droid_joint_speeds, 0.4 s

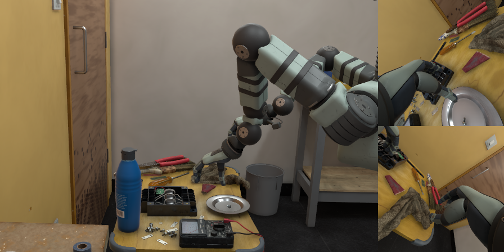R joints 111 23 65 118 38 39 -36, 504 18 137, 28 14 -95, 82 48 31, 19, tips 13 17 105, 13 61 105, 6 36 62, -9 34 55. L joints 133 21 23 134 45 36 28, 450 232 74, 9 -4 -99, -92 -39 -7, 65, tips 13 -1 106, 18 -80 106, 4 -78 105, -10 -79 102. Torso joints 549. Camera -260 1230 566, 61 -75 -26, -77 -63 3

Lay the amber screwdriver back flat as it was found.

[0.00, 0.00, 0.00, 0.00, 0.00, 0.00, 0.00, 0.77, 0.000, 0.000, 0.000, 0.000, 0.000, 0.000, 0.000, 0.000, 0.000, 0.000, 0.000, 0.000, -0.08, 0.29, -0.13, -0.62, -0.82, -0.07, -1.50, 0.44, 0.001, -0.017, 0.000, 0.000, 0.030, -0.001, 0.000, 0.018, 0.000, 0.000, 0.020, 0.000, 0.000]
